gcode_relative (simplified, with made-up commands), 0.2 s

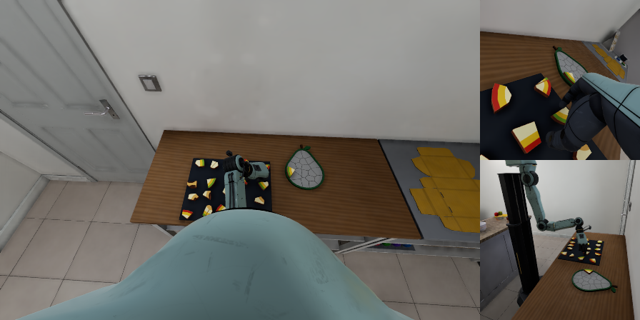R 556 -44 912, 1 2 -100, 41 -91 -1, 37, tips 19 18 149, 19 95 150, 8 53 90, -14 48 79. Base. Camera 101 5 1762, 55 4 -83, 7 -100 0

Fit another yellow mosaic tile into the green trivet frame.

G91 G1 X-19.0 Y47.6 Z-0.1 A-0.4 B-0.1 C10.2 S36.9
M100 (ring) 0.0 0.1 1.4
